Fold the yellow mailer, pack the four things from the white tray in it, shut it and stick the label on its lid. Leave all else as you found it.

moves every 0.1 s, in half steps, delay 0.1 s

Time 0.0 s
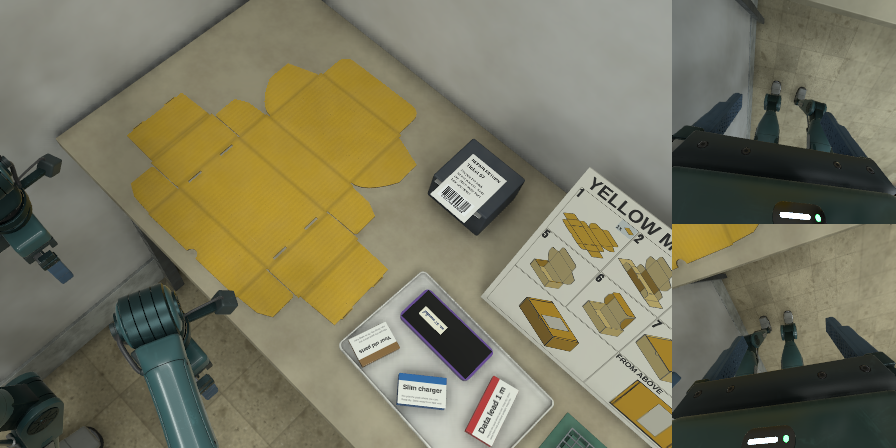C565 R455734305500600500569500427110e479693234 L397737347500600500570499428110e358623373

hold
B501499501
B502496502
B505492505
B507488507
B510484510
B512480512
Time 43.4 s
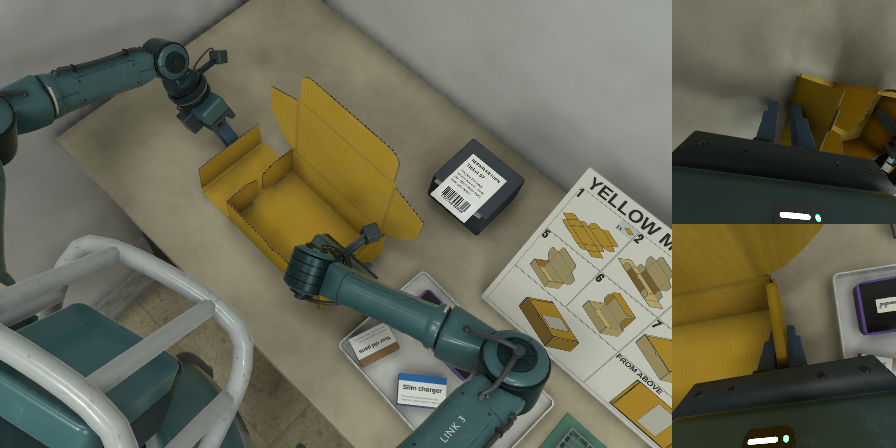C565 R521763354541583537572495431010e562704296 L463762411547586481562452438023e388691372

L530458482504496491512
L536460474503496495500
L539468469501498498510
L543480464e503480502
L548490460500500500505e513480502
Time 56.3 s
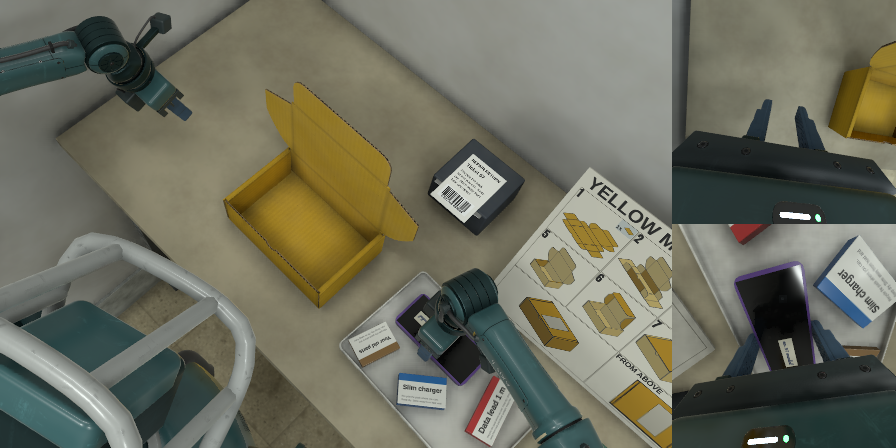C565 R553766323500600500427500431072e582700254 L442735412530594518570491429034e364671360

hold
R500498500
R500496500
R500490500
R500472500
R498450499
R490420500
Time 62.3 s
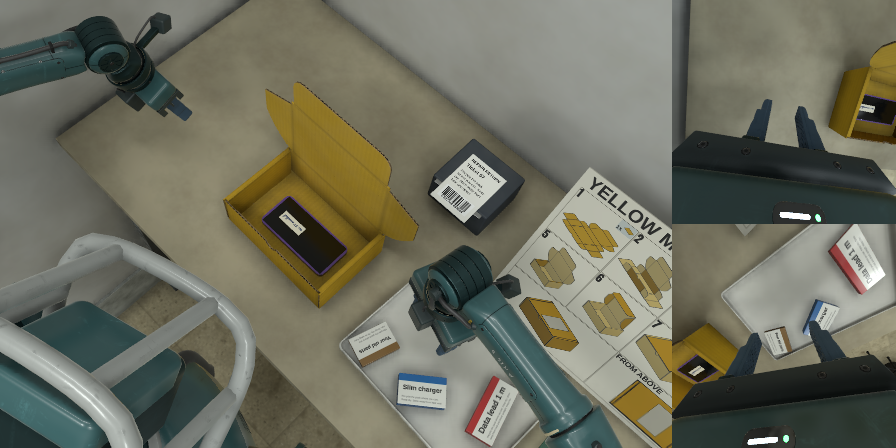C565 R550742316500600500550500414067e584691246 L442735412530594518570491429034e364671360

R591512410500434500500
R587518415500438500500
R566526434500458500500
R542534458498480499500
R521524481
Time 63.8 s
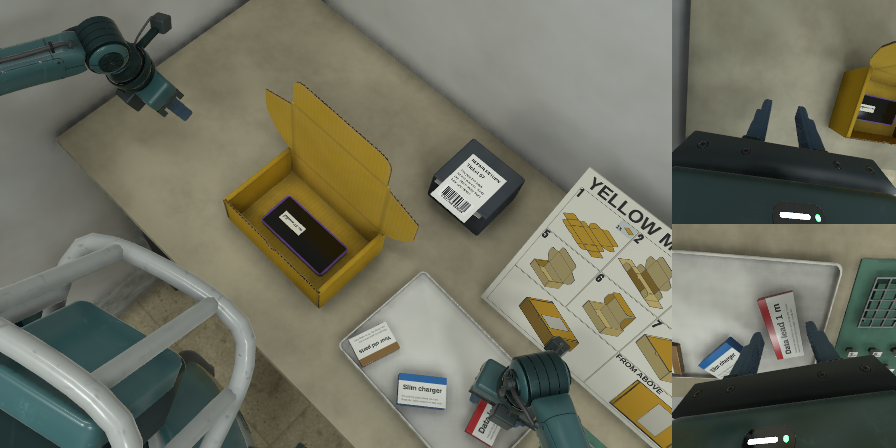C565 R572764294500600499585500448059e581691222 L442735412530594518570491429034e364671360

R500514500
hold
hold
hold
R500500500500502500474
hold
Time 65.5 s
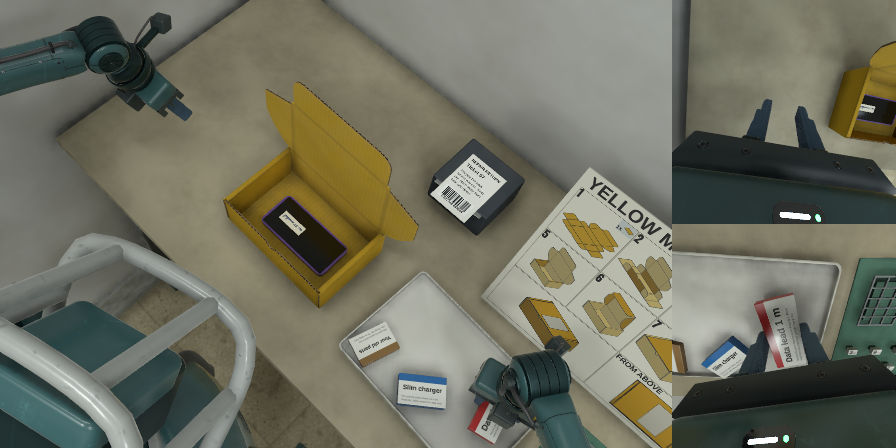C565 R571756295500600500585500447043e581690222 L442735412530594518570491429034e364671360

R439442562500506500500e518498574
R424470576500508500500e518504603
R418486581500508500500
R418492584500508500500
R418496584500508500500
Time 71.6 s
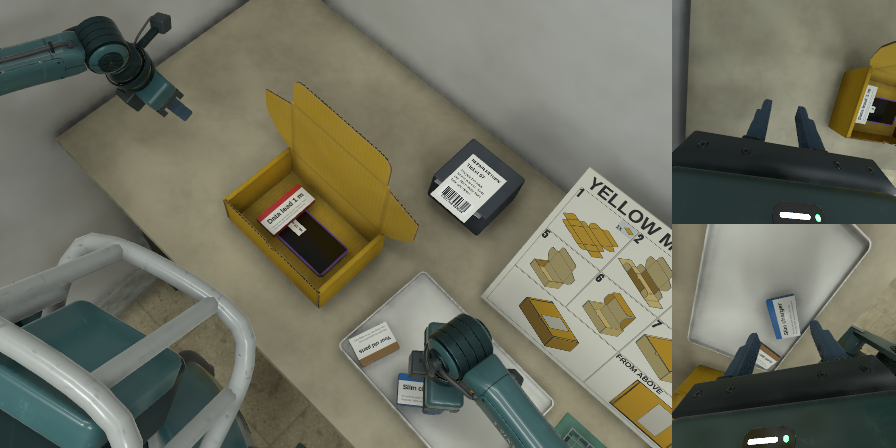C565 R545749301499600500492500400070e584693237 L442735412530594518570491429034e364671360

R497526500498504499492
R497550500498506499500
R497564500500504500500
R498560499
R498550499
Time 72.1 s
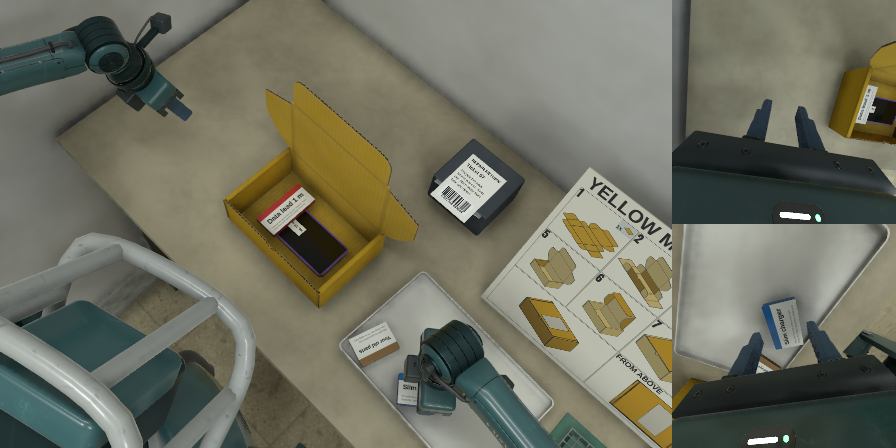C565 R544759301500600499489499401062e583696238 L442735412530594518570491429034e364671360

R500536500e499504504
R499522502
R499512502500502500474
R500506500
R500502500500500500500
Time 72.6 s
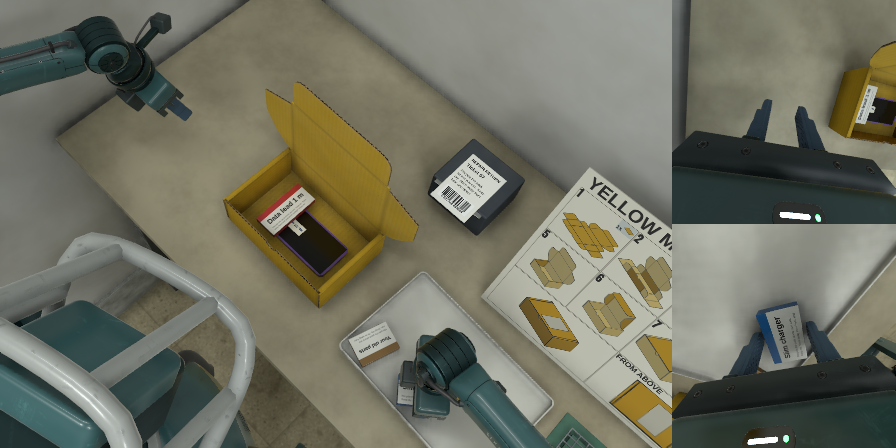C565 R544766301500600499488499401051e583698239 L442735412530594518570491429034e364671360

hold
R500500500
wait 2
R501496498
R500490500
R500470500
R497446505500502500500
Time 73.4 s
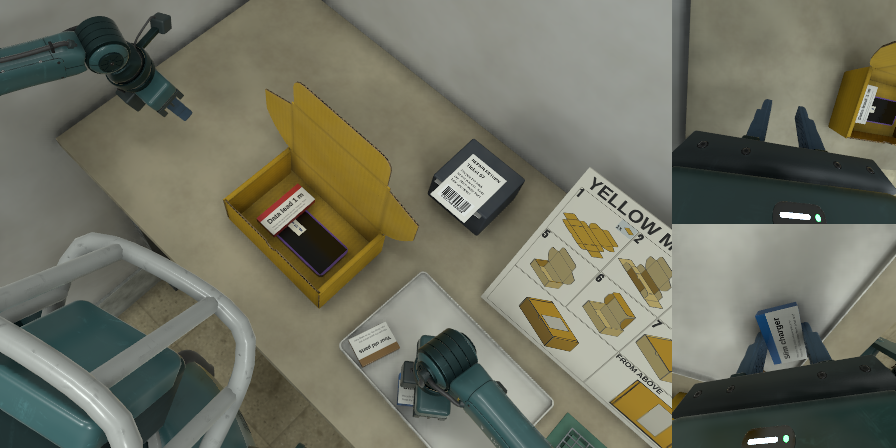C565 R544765301500600499489499401047e583697238 L442735412530594518570491429034e364671360

R488420521500512500500
R473408542500524500500
R454428568498532499500
R439458589498536499500
R431480601500538500500e475504639
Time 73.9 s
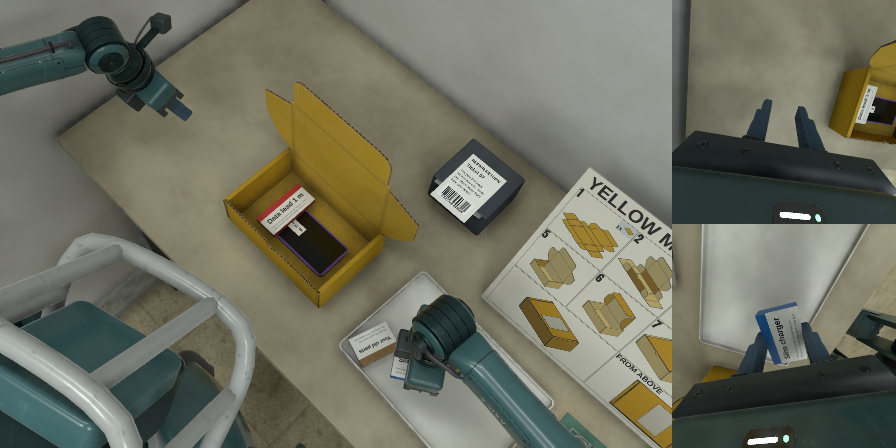C565 R539747309500600500474500403047e584694249 L442735412530594518570491429034e364671360

R428488606501538498500e463502635
R426490604501538498500e450502629
R427492603503538500500e441504618
R429492604503538500500e438496605
R428494606502536501500
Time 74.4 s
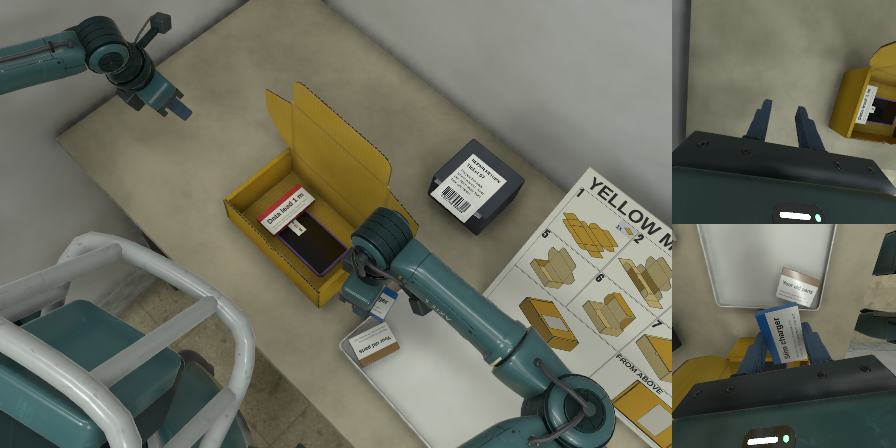C565 R518743338500600499440499420047e569695289 L442735412530594518570491429034e364671360

R428496606502524501500
R431502601503512500500
R447516578503504500500
R466526552
R486524527
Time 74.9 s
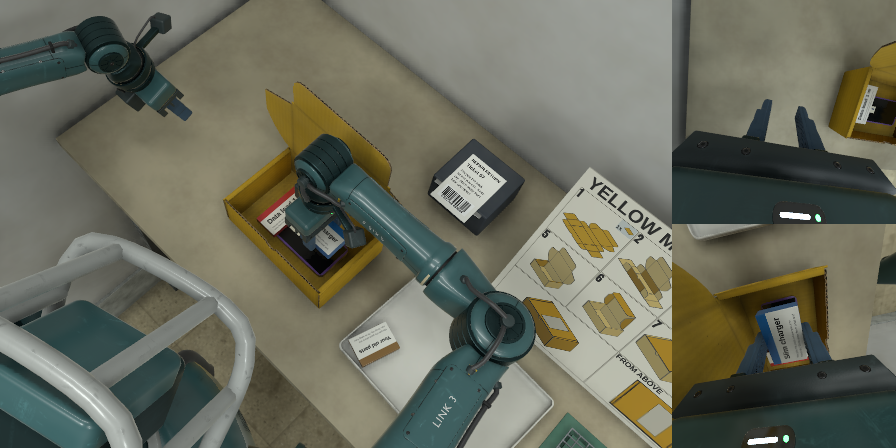C565 R501744362500600499429499430047e551695307 L441735413530594518570491429034e364671360

hold
hold
hold
R500526500
R502552501500498500500
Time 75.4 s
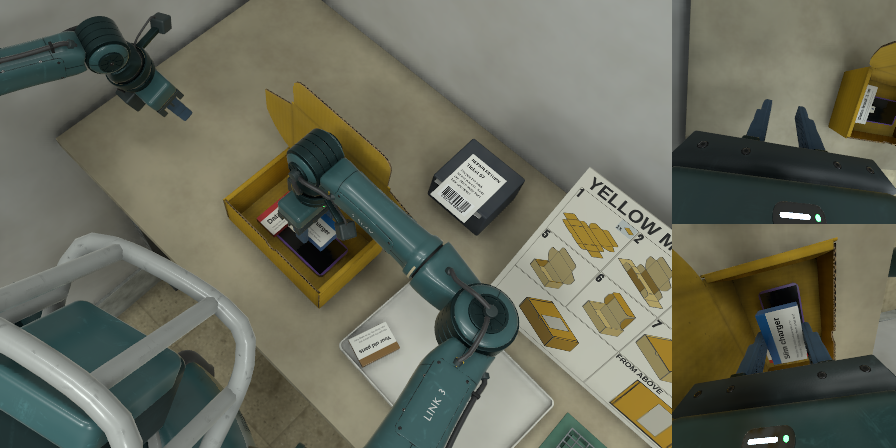C565 R500746364500600500429500430047e550696308 L442735412530594518570491429034e364671360

R502568501
R500564500
R500552500
R500538500
R499524502
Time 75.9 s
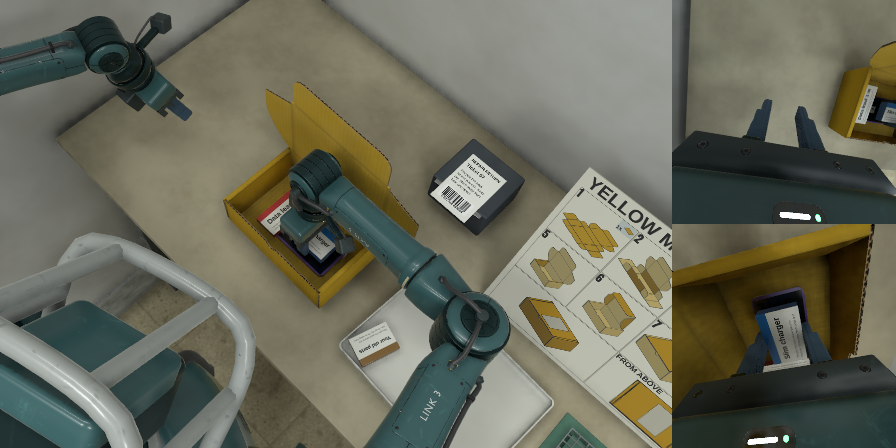C565 R501761364500600499430500429047e549703307 L442735412530594518570491429034e364671360

R500514500500500500515
R500506500500500500509
hold
hold
R500498500
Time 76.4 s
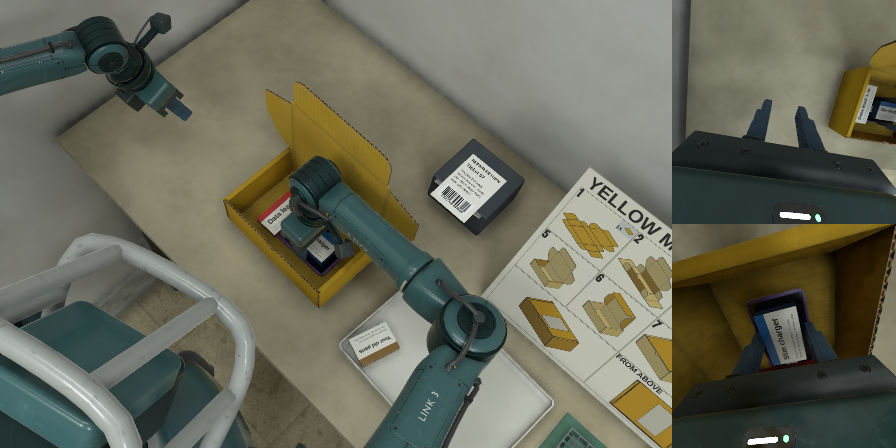C565 R501764364500600500429500429056e549704307 L442735412530594518570491429034e364671360

R500478500
R500452500
R500422500
R502404497500498500507
R514404480500480500500
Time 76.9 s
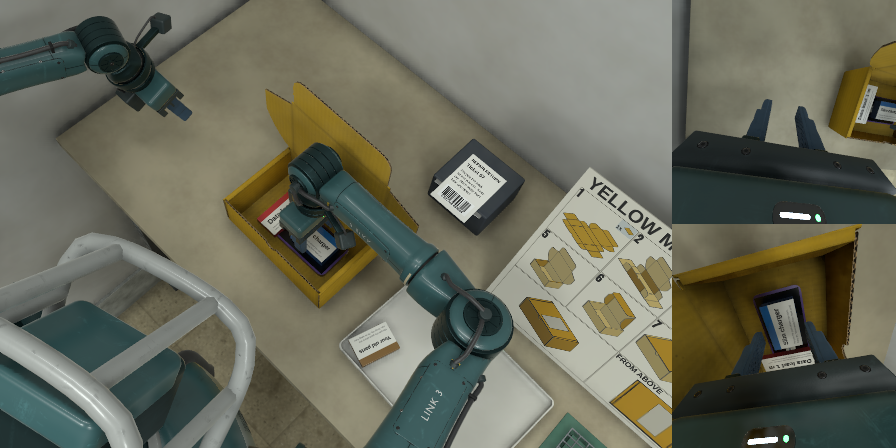C565 R501750364500600500430500429056e550697308 L442735412530594518570491429034e364671360

R531420460500460500500
R546454439500444500500
R556486424500436500500
R558506418497432500500
R559512417497430500500
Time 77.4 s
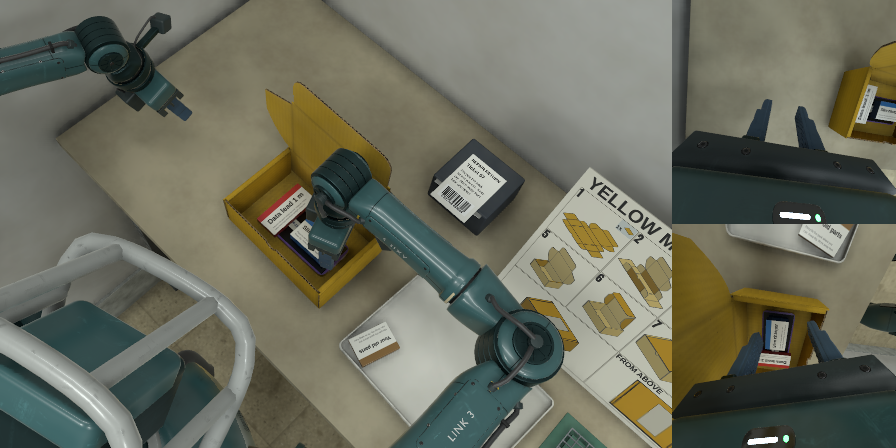C565 R512739348500600501471501404063e565692295 L442735412530594518570491429034e364671360

R559514417497430500500
R559516417499430502500
R558520418499430502500
R554526423500434500500
R542532441498452499500
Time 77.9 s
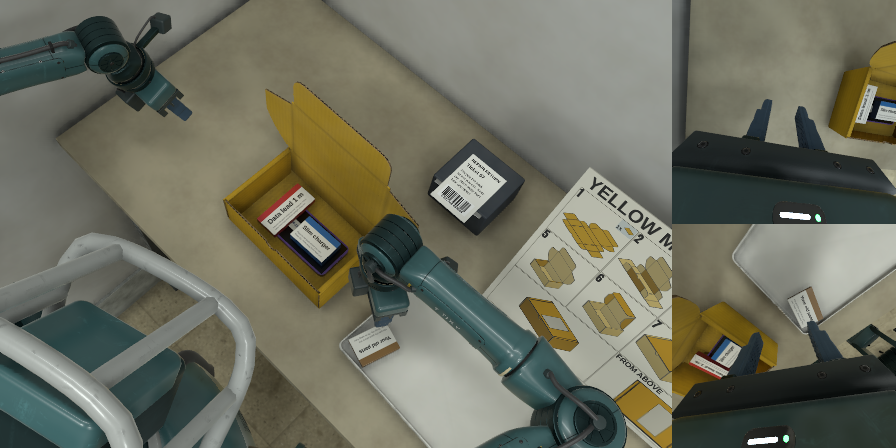C565 R527744328500600501532501405063e579694273 L442735412530594518570491429034e364671360

R527534462498472499500
R512524484497488500500
hold
R500500500500500500500
hold
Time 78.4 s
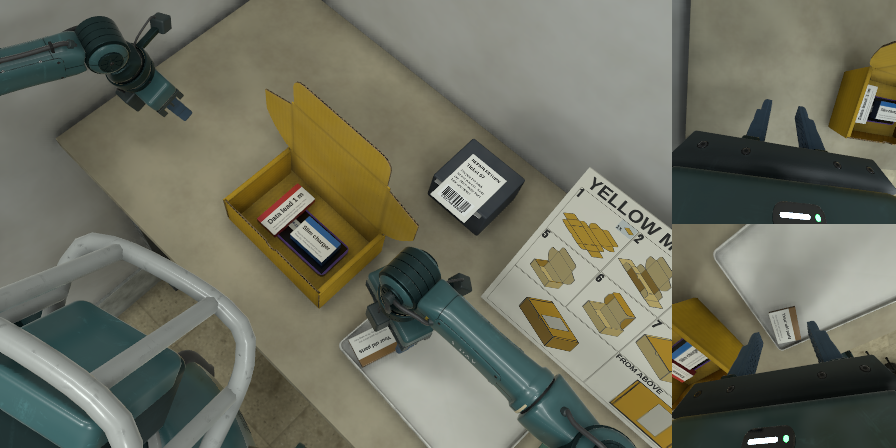C565 R531749323500600500544500410063e580696266 L442735412530594518570491429034e364671360

hold
R491514496500500500460
R483530493500498500460
R480538491500498500460
R483538493500498500467
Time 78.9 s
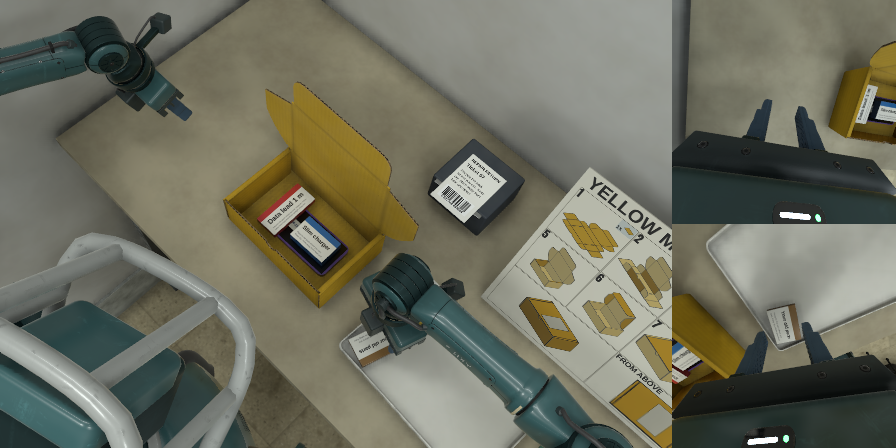C565 R528753321500600500545500411040e580698267 L442735412530594518570491429034e364671360

R485540494
R491540496
R497534498
R498526499
R500520500
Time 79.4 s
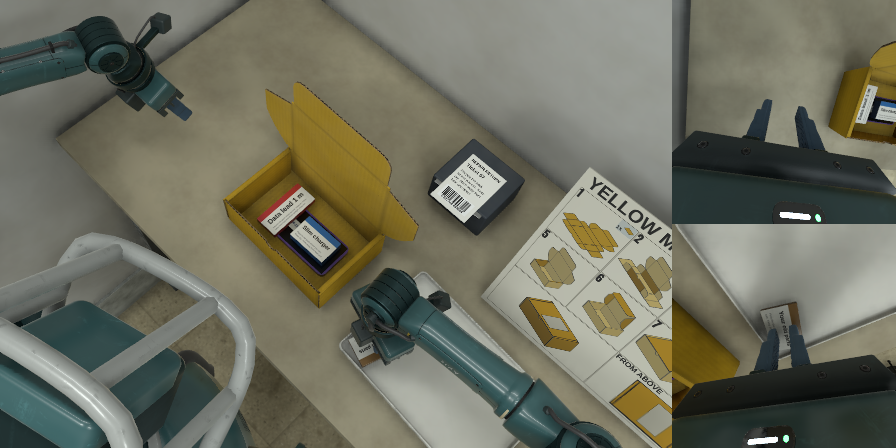C565 R526763320500600500546500411016e579703268 L442735412530594518570491429034e364671360

R500516500
R506510495
R512504486
R517504480500500500500
R517502480
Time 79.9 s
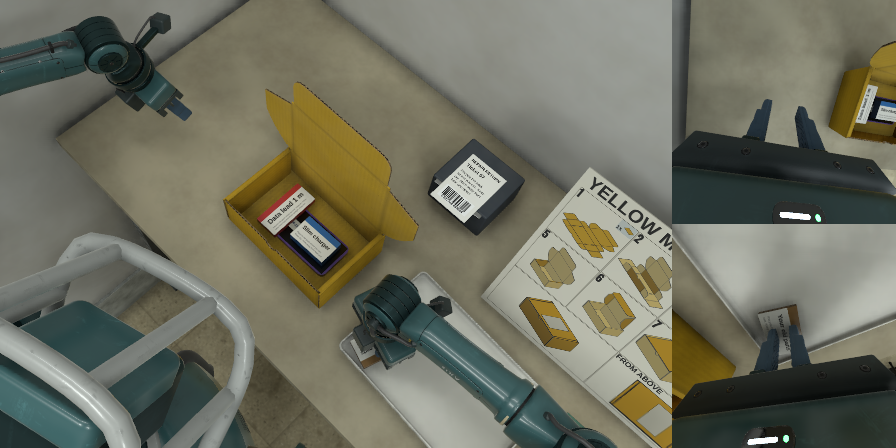C565 R527764319500600500546500411016e579703266 L441735412530594518570491429034e364671360

R512496486
R505484493498500499540
R500460500500500500540
R498440503500500500540
R499442502500500500540
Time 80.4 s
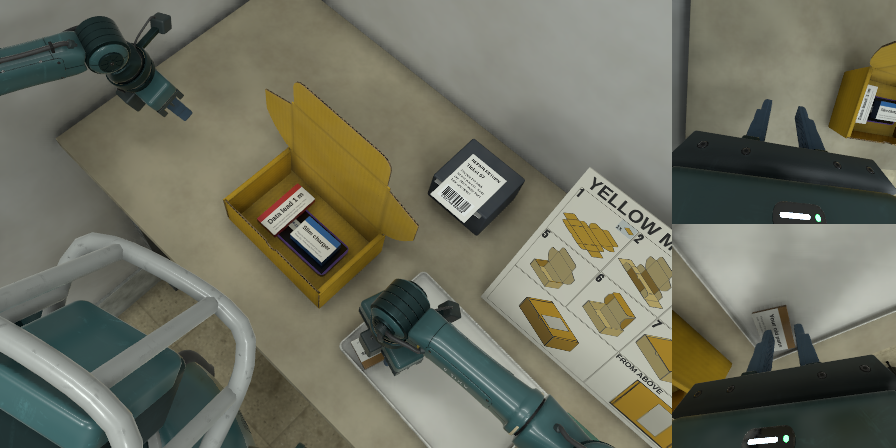C565 R529757317500600500546500411038e581700262 L442735412530594518570491429034e364671360

R499458502500500500534
R500478500
hold
R500498500
hold
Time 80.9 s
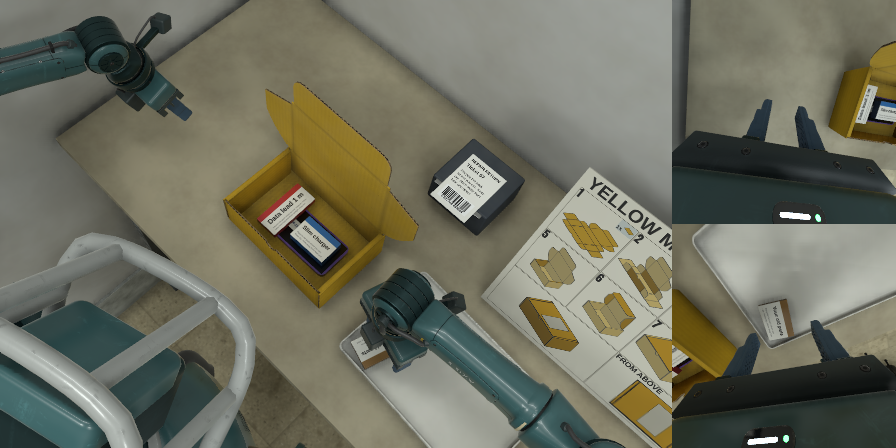C565 R529751317500600500546500411072e581697263 L442735412530594518570491429034e364671360

R500502503500500500485
R507518515
R513536526498500499500
R511550525
R506554516
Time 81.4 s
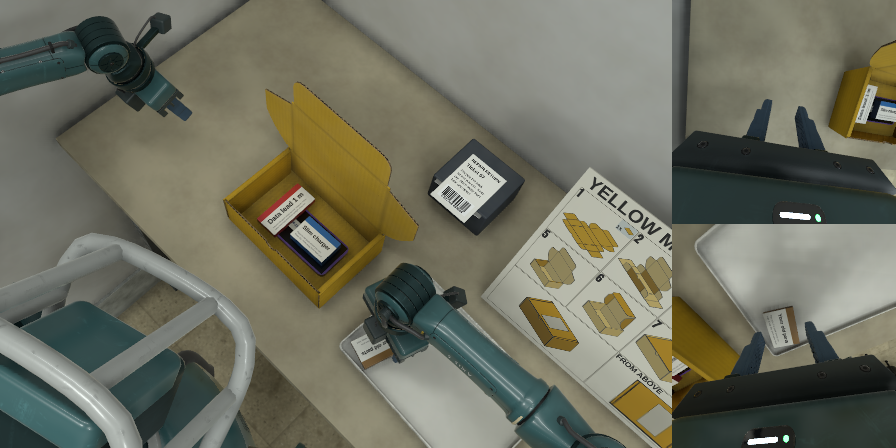C565 R531757321500600499546499411057e580700265 L442735413530594518570491429034e364671360

R503546507e498510503
R500536503e499506502
R500522503e500504500
R500514500e500508497
hold
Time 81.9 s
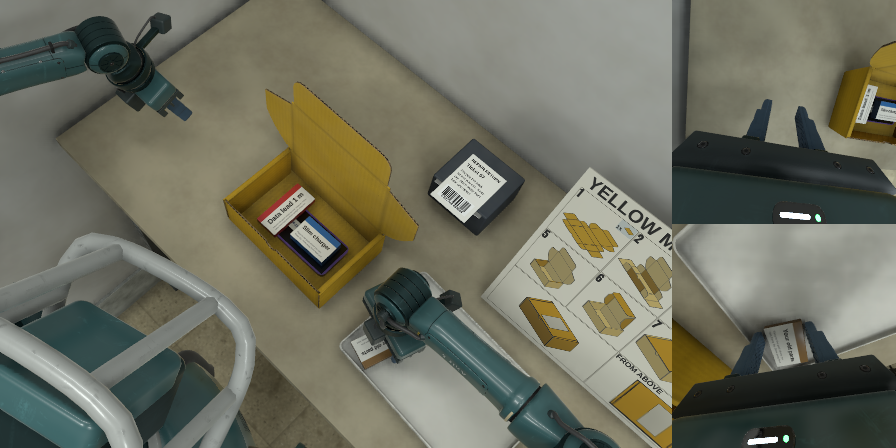C565 R531766322501600500546499411057e580702266 L442735412530594518570491429034e364671360

hold
hold
R500500500499500502481
hold
hold
hold
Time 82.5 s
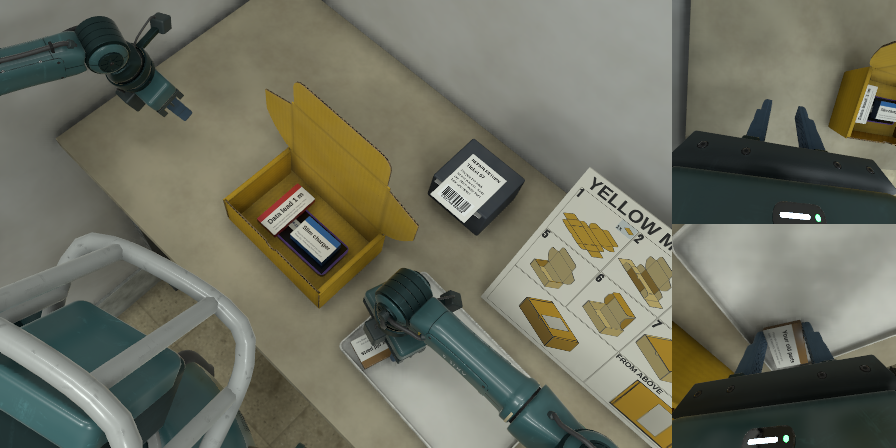C565 R531766322500600499546499411049e580703265 L442735412530594518570491429034e364671360

R500498500
R500496500
R500484500
R500464500
R495440507501496498500
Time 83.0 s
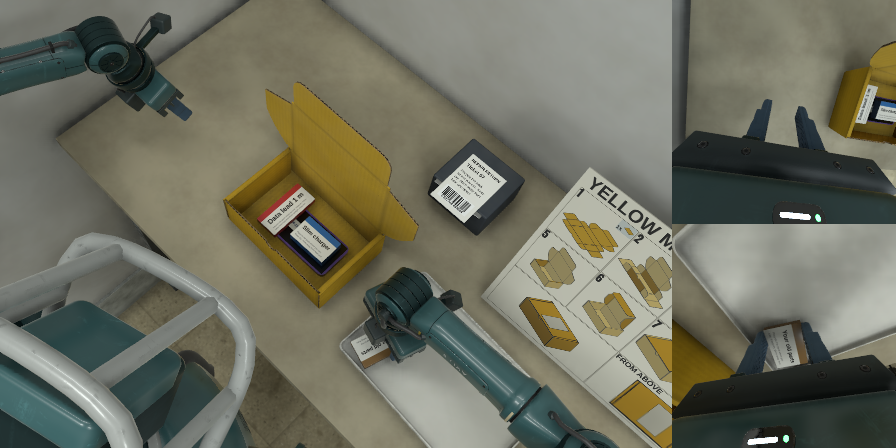C565 R531764322500600499546500411048e580701265 L442735412530594518570491429034e364671360

R488418521501488498500
R475416541500482500500
R461434565499480502500
R451460583498480499500
R445478591500480500500
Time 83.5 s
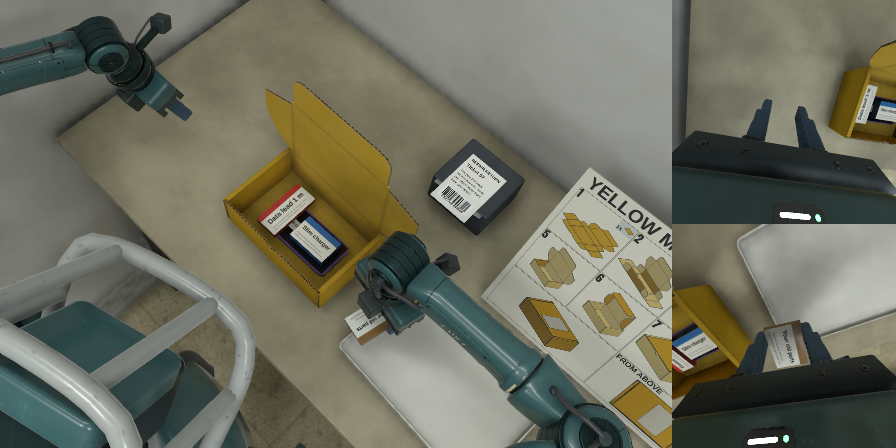C565 R526747330500600500555500417048e577696275 L442735412530594518570491429034e364671360

R443488594500480500500
R445490596503480500500
R445492596503484500500
R443498594502488501500
R451508583
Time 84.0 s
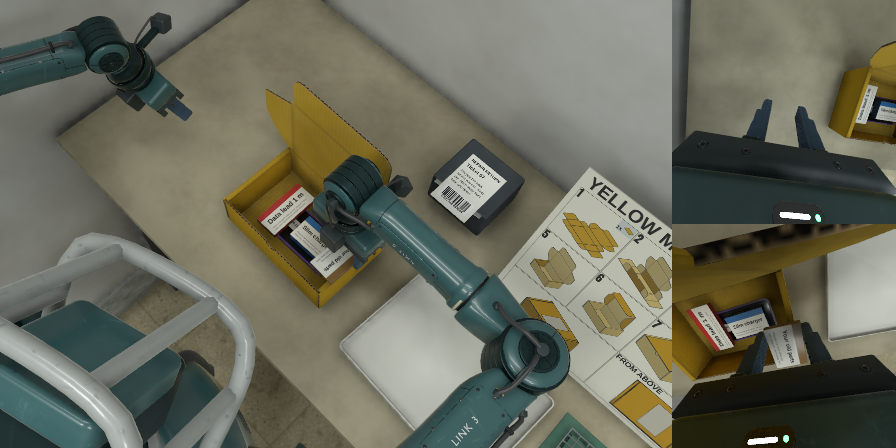C565 R510742356500600499569499428048e557693303 L442735412530594518570491429034e364671360

R466522559
R481524533503500500500
R494516513
hold
hold
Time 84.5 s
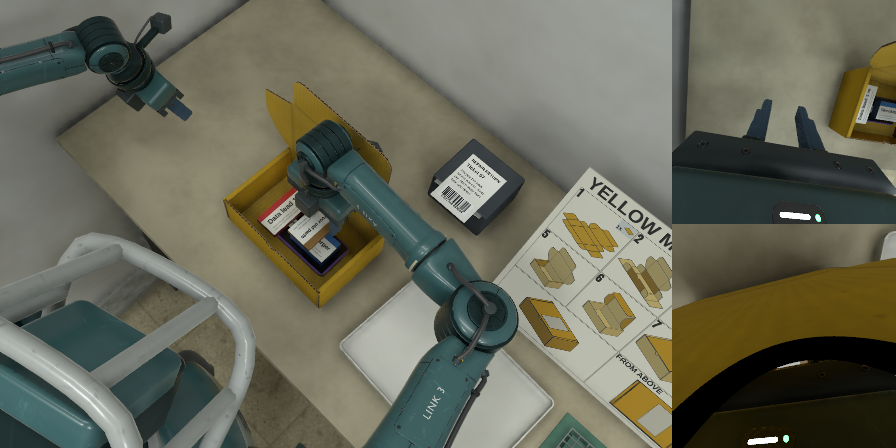C565 R504746367500600500571500429048e550694308 L442735412530594518570491429034e364671360

hold
R500520500
R499540502
R499550502
R500548500
